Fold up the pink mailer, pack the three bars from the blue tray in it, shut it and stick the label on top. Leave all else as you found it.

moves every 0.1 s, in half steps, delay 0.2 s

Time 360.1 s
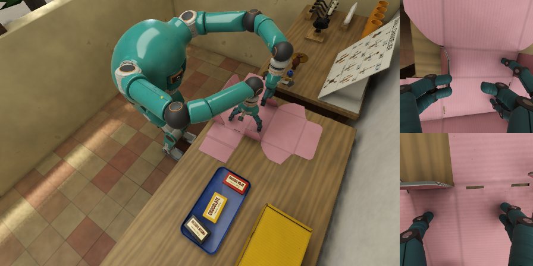C557 R538687382499600500415499552123t500430645i512570647m488569647e471627351 L560667406492598485453483414046t500532629i512469630m488469630e553622489

Ri500494501m500496501 L425480578504468500500
Rt500505502 L423482577504466500500
L423484577504464500500
L434494573504458502500
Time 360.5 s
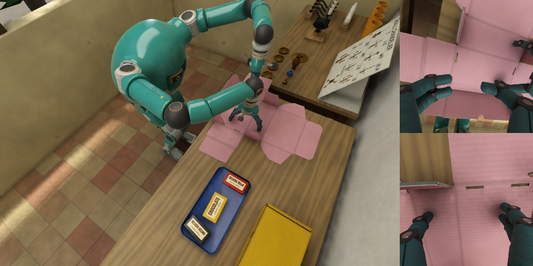C557 R538687382499600501415499552123t500429645i512569647m488569647e471627351 L543662424497599486474485405046t500532629i512469630m488469630e554615506

L446508571505450503500
L463524564505444503500e492486550
L480534555504440502500
L488540548502438501500
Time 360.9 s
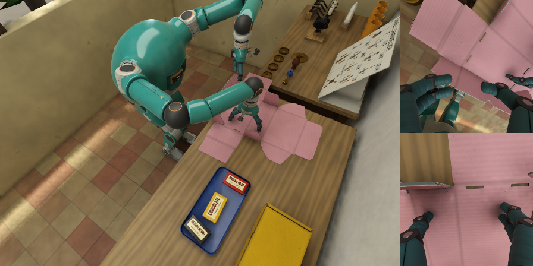C557 R538687382500600501415499552123t500429645i512569646m488569647e471627351 L531663440502599488510488401046t500532629i512469630m488469630e553612518

L494548540502442501500
Rt500506502i500494502 L508558518502464501500
L523564494502486501500
L530566482
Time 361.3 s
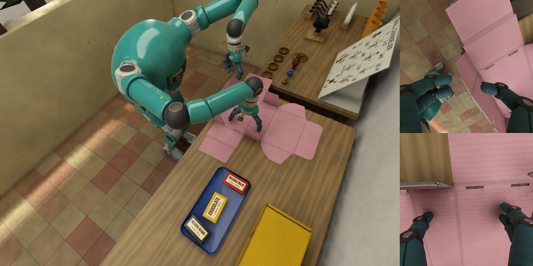C557 R538687382500600501415499552123t500429646i512569646m488569647e471627351 L530673448506599490546489412046t500532629i512469630m488469630e552614524

L529562479e509528482
L518540487e505516487
Rt500506501 Le501504498
Rm500496501
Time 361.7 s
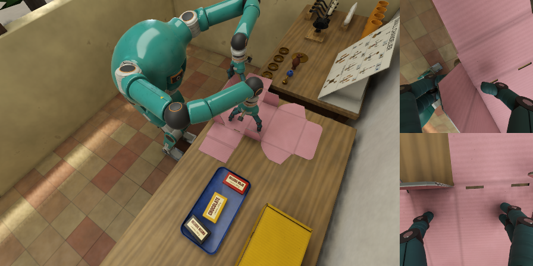C557 R538687382500600501415499552123t500429646i512569646m488569647e471627351 L535685444505599491548490413046t500532629i512469630m488469630e554620521

Rt500507501
hold
Rt500507502
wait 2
Ri500493503
Rt500507503 L501502498
L502502496
hold
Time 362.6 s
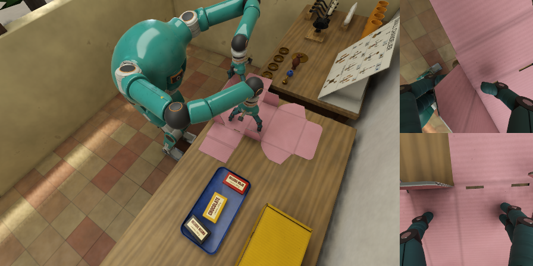C557 R538687382499600501415499552123t500430645i512570647m488569646e471627351 L535685444505599491548489413046t500532629i512469630m488469630e554620521

Rt500507502
Ri500492502
hold
L505500498500504500500
L515496492502522501500
Rt500508502 L526490485501544503500
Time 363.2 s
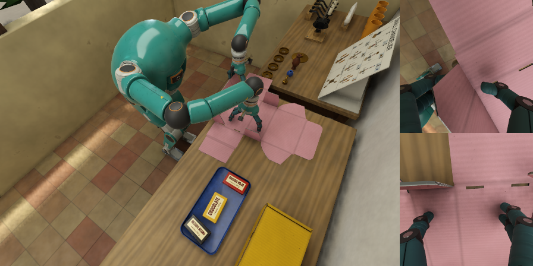C557 R538687382499600500415499552122t500430646i512569647m488569647e471627351 L536685444505599491547489413046t500532629i512469630m488469630e554620521

L528484472501556503500
L525480461500558500500
L515482451500558500500e504496459
L504486446500556500500e504496454
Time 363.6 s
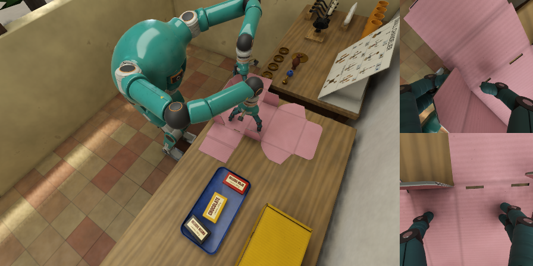C557 R538687382499600500415499552122t500430645i512569647m488569647e471627351 L540683440501600490517490402046t500532629i512469631m488469630e555621518

L494494447500552500500
L490500451500546500500
Ri500491502 L485504456499536502500
L481504458499524502500
